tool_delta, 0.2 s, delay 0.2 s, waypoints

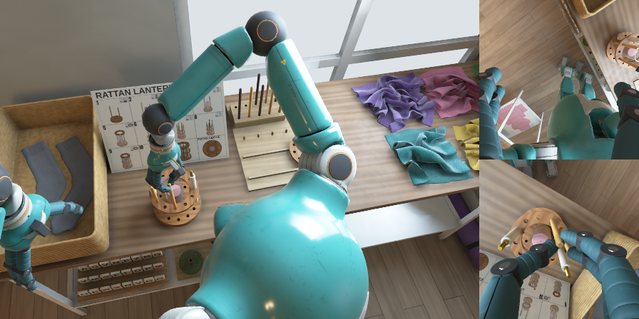R -162 895 468, -2 99 -16, -73 -13 -67, 5, tips 0 -9 145, 12 10 147, -12 17 147. L -317 666 219, 0 100 0, 39 -1 92, 126, tips 0 75 145, 12 -74 147, -12 -74 147. Base. Camera 1162, 3 85 52, 100 -4 0

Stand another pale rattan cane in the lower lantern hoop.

R495494548499499500495t500506497i500492497m500500500 L500500499500500500500 B500500500
